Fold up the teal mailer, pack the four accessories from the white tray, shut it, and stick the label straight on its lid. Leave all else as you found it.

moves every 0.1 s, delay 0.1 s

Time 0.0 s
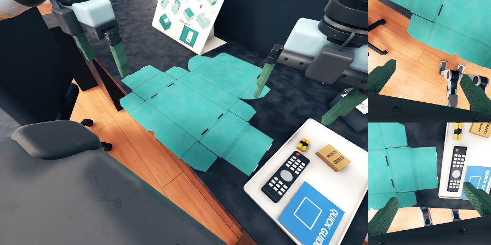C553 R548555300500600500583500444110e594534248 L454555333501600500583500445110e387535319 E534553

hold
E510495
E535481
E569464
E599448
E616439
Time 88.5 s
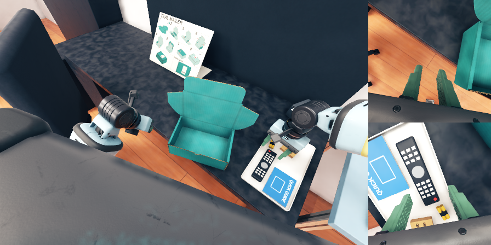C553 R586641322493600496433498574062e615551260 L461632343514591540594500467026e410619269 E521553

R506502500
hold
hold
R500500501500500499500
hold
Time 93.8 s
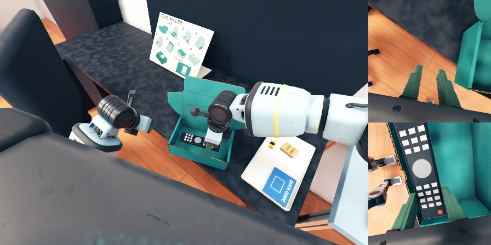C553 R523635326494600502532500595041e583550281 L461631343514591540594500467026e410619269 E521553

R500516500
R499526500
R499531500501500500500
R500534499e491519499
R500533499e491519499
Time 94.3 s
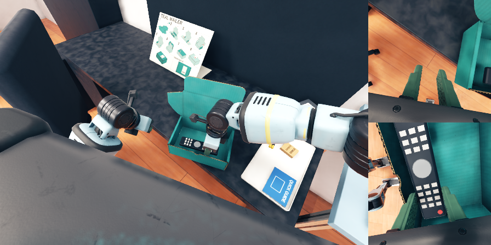C553 R523646326494600502532500595041e580557281 L461632343514591540594500467026e410619269 E521553

R500527500e492517499
R500520499
R500508501
R500503500500501500510
hold
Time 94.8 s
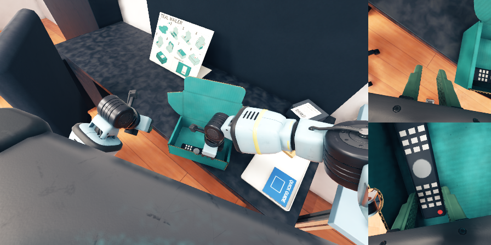C553 R523658326494600502532500595041e577565280 L461631343514591540594500467026e410619269 E521553

hold
hold
hold
hold
R500475500
R502450499500501500500
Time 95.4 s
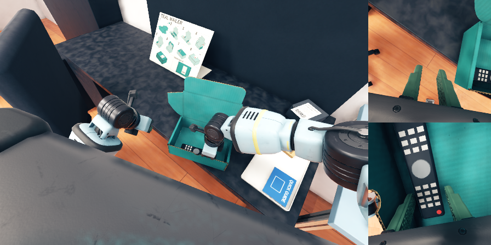C553 R523657325494600502533500595051e577565280 L461632343514591540594500467026e410619269 E521553

R510442497501509500500e525458499
R521451490501518501500e531460493
R535468483501528501500e540469485
R547484478501535501530e545479478
R554495475501537501500e546486474
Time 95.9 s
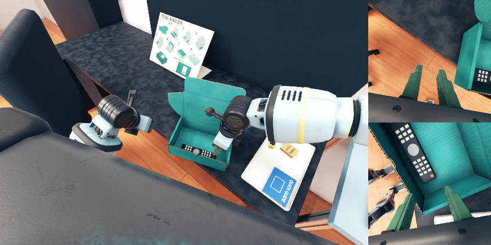C553 R535634320494600506561498579051e592546277 L461632343514591540594500467026e410619269 E521553

R556496478502537500500
R557499482502537500500
R558500487502537500500
R559502490502537500500e531498468
R560503493502537500500e526498470
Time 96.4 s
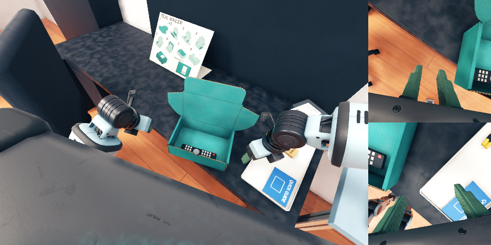C553 R566632310501599513598497520081e615541260 L461631343514591540594500467026e410619269 E521553

R559504499502537500500e521501473
R558506505502537500500e515505479
R554509518502537500500e506508492
R549512529502537500500e496512506
R545513536502537500500e489516516
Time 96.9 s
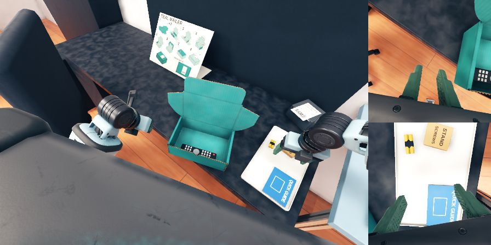C553 R597636315509599513587498451081e625543249 L461632343514591540594500467026e410619269 E521553

R541512539502534500500e484517520
R532511531502521500500e485517518
R523506523501507499500e488512513
R511503513e492507508
R502502504e497502503
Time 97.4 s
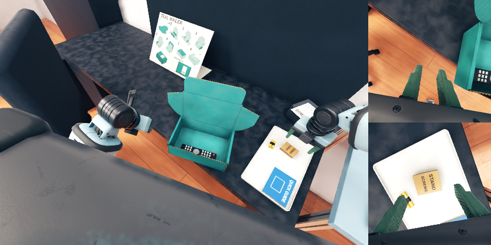C553 R615641330514599510560500420081e618551257 L461631343514591540594500467026e410619269 E521553

hold
hold
R500508502
R501517503
R501528503
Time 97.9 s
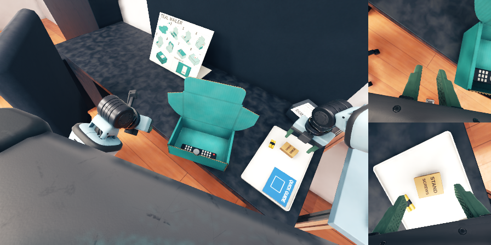C553 R616644332514599510560500420081e617553258 L461631343514591540594500467026e410619269 E521553

R500533503
R500529502
R500520501
R500510500
R500504500501500500472
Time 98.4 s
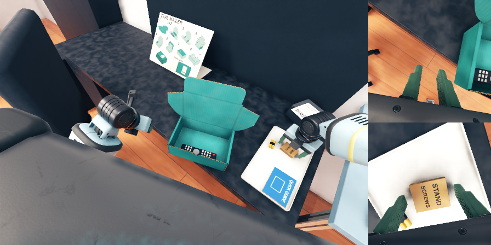C553 R616658332514599510560500420081e612563261 L461631343514591540594500467026e410619269 E521553

hold
hold
hold
R500497500
R500486500
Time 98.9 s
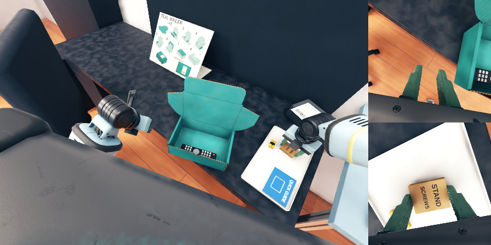C553 R616658332514598511560500420059e612564261 L461631343514591540594500467026e410619269 E521553

R499473499e509478497
R495458495500499500500e515467493
R489451489499498500500e519463486
R477462476499494500500e520469481
R465478465499490501500e519476479
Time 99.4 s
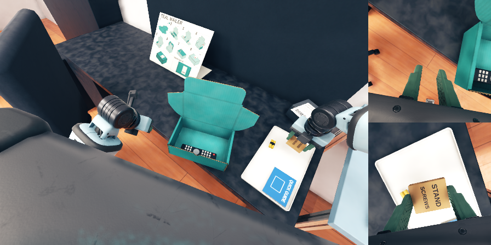C553 R612639329514598512563500422059e618551257 L461632343514591540594500467026e410619269 E521553

R458489459499488501500e515483481
R453494459499487501500e510489486
R447493471500487500500e500492499
R442497482499487500500e490497514
R438497495499487500500e481499526
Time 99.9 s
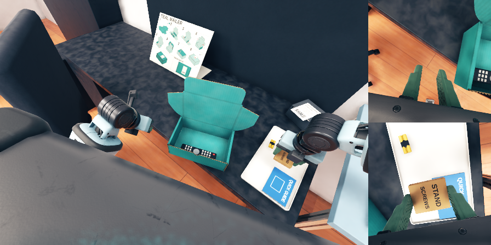C553 R587634310511598514579500439059e624542250 L461632343514591540594500467026e410619269 E521553

R437498504500488501500e474501532
R438498511500488501500e468503534
R440499517500487500500e463505534
R447502528500487500500e459507533
R454504539500488500500e457510530
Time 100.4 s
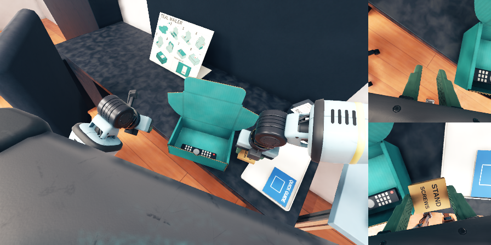C553 R554633315507598516591500460059e609543267 L461631343514591540594500467026e410619269 E521553

R459505546500493500500e455514527
R463505548e453516523
R471505540e459514517
R479503530
R490502516
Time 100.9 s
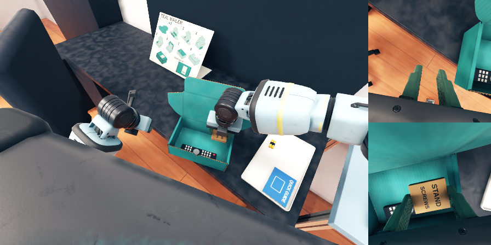C553 R534635337506599515595499468059e584550280 L461631343514591540594500467026e410619269 E521553

R498500506
hold
hold
hold
hold
R500507499
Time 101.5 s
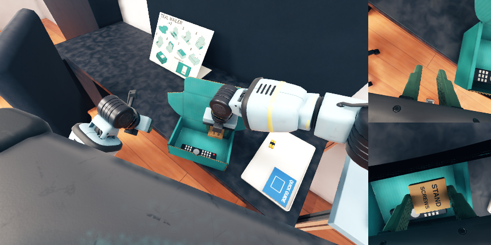C553 R532635340506599516595500467059e580552282 L461631343514591540594500467026e410619269 E521553

R500516498
R499525497
R498530498501500500500
R499534498e491519499
R500533498e490519498
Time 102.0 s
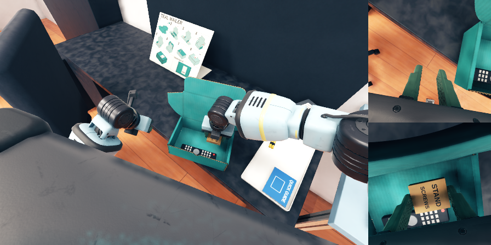C553 R531647339506598516595500467059e578558281 L461631343514591540594500467026e410619269 E521553

R500526499e491517498
R500519500e493513498
R500510500
R500503500500500500510
hold
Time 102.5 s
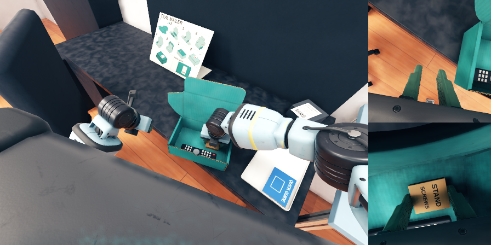C553 R532658339506598517594500467059e574566280 L461632343514591540594500467026e410619269 E521553

hold
hold
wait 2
R500475500
R501451499500501500500
R508444495500502500500e524459501
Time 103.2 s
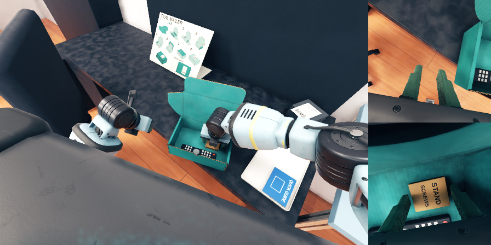C553 R531655339506598516594500467069e575564281 L461632343514591540594500467026e410619269 E521553

R515452485499504500500e530462496
R527467474500505500500e539470488
R538484465500505500470e545479481
R545494463499506500500e546485476
R547498465499506501500e545490473
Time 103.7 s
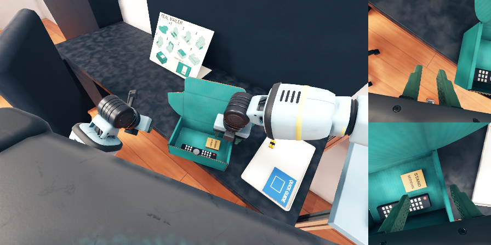C553 R543633329507598517592500461067e594546276 L461632343514591540594500467026e410619269 E521553

R551499474499506500500e542493471
R555502482499506500500e537496470
R558503491499506500500e531497471
R558504498500506500500e525499474
R553509511500506500500
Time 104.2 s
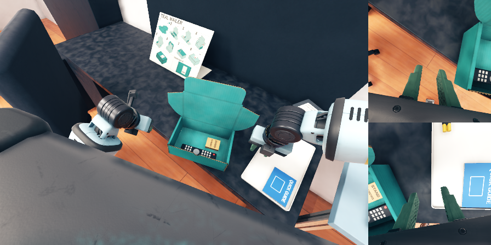C553 R571633317508598516587500451039e615542261 L461631343514591540594500467026e410619269 E521553

R547513525500506499500
R538516537499506499500
R530516542500505500500
R521513537500503500500e480517519
R515510527e482512516
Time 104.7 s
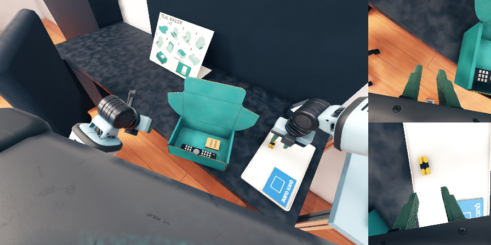C553 R595640331510599514581500441039e615550260 L461632343514591540594500467026e410619269 E521553

R507505515501500499500
hold
hold
hold
R501508501
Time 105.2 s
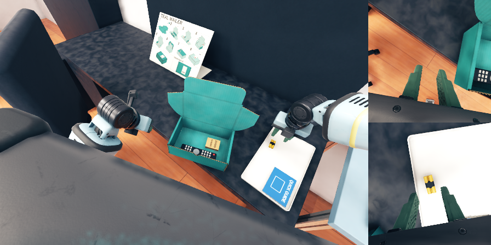C553 R599642339510598514580500441039e611553264 L461631343514591540594500467026e410619269 E521553

R502517502
R502528501500499500500
R502532501500498500500
R501529501
R501521501
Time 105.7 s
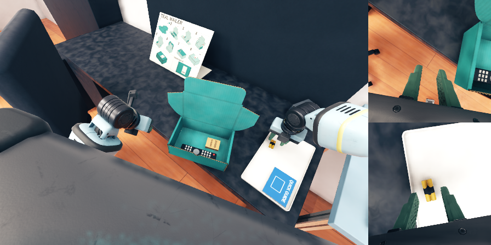C553 R600653339510599514581500442039e607561266 L461631343514591540594500467026e410619269 E521553

R499511500
hold
hold
R501500500
R501500500500499500475
